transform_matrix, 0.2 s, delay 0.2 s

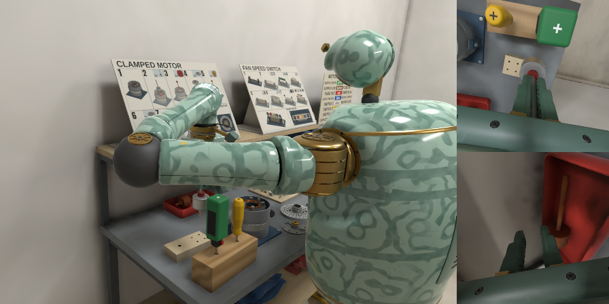R 666 -4 89, 82 36 -44, -40 -18 -90, 22. L 390 236 240, -1 0 -100, 1 100 0, 8. Base. Camera -194 779 548, 65 -71 -27, -73 -68 5
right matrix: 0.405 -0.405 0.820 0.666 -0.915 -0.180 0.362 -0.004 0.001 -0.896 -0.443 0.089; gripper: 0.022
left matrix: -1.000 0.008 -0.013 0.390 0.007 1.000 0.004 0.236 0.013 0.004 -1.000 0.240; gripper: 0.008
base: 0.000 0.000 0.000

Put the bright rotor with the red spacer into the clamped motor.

right matrix: 0.404 -0.405 0.820 0.667 -0.915 -0.180 0.362 -0.004 0.001 -0.896 -0.443 0.088
left matrix: -1.000 0.008 -0.012 0.390 0.007 1.000 0.004 0.236 0.012 0.004 -1.000 0.241; gripper: 0.000
